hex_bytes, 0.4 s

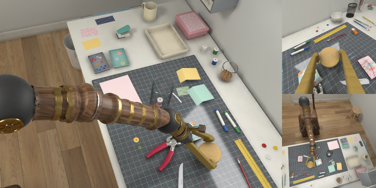R 355 1092 460, 67 74 -5, -8 0 -100, 97. Camera 1167, 4 82 57, 100 -5 0

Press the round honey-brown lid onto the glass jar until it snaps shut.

99466C44C87B7FA760652
